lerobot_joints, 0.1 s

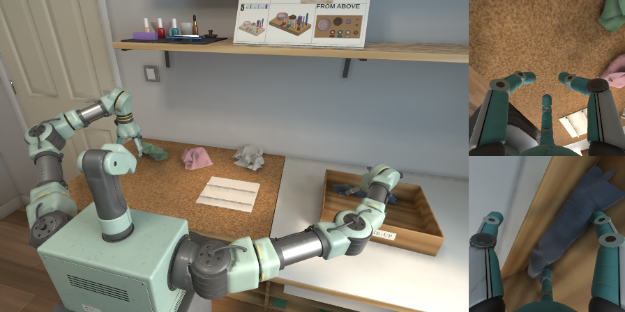R joints 94 64 -83 43 -98 60 -35, 655 -674 50, 75 -7 -66, -66 6 -75, 142, tips 0 -82 147, 71 41 147, -71 41 146. L joints 121 46 -96 88 -119 130 -2, 510 296 150, 9 0 -100, 100 4 9, 44, tips 0 30 146, 26 -15 147, -26 -15 147. Torso joints 129. Base. Camera -332 -365 666, 85 22 -47, 25 -97 1
{"right_j1.pos": 94.1, "right_j2.pos": 63.7, "right_j3.pos": -83.1, "right_j4.pos": 43.5, "right_j5.pos": -98.1, "right_j6.pos": 60.2, "right_j7.pos": -35.4, "right_grip.pos": 100, "right_thumb_x.pos": 0.0, "right_thumb_y.pos": -82.3, "right_thumb_z.pos": 146.7, "right_index_x.pos": 71.0, "right_index_y.pos": 40.8, "right_index_z.pos": 146.6, "right_middle_x.pos": -71.0, "right_middle_y.pos": 40.8, "right_middle_z.pos": 146.4, "left_j1.pos": 121.4, "left_j2.pos": 46.0, "left_j3.pos": -96.1, "left_j4.pos": 87.7, "left_j5.pos": -118.9, "left_j6.pos": 129.8, "left_j7.pos": -1.9, "left_grip.pos": 31, "left_thumb_x.pos": 0.0, "left_thumb_y.pos": 30.1, "left_thumb_z.pos": 146.4, "left_index_x.pos": 25.6, "left_index_y.pos": -14.8, "left_index_z.pos": 146.7, "left_middle_x.pos": -25.8, "left_middle_y.pos": -14.8, "left_middle_z.pos": 146.8, "t1.pos": 129.0, "forward.pos": 0.0, "left.pos": 0.0, "turn_left.pos": 0.0}

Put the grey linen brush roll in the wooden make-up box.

{"right_j1.pos": 93.8, "right_j2.pos": 63.3, "right_j3.pos": -82.9, "right_j4.pos": 42.7, "right_j5.pos": -97.7, "right_j6.pos": 60.1, "right_j7.pos": -35.9, "right_grip.pos": 100, "right_thumb_x.pos": 0.0, "right_thumb_y.pos": -82.4, "right_thumb_z.pos": 146.8, "right_index_x.pos": 71.0, "right_index_y.pos": 41.7, "right_index_z.pos": 146.6, "right_middle_x.pos": -70.3, "right_middle_y.pos": 41.0, "right_middle_z.pos": 147.0, "left_j1.pos": 121.4, "left_j2.pos": 46.0, "left_j3.pos": -96.1, "left_j4.pos": 87.6, "left_j5.pos": -118.9, "left_j6.pos": 129.8, "left_j7.pos": -1.9, "left_grip.pos": 31, "left_thumb_x.pos": 0.0, "left_thumb_y.pos": 30.5, "left_thumb_z.pos": 147.2, "left_index_x.pos": 25.8, "left_index_y.pos": -14.8, "left_index_z.pos": 146.7, "left_middle_x.pos": -26.3, "left_middle_y.pos": -15.0, "left_middle_z.pos": 147.0, "t1.pos": 128.9, "forward.pos": 0.0, "left.pos": -0.2, "turn_left.pos": 0.0}
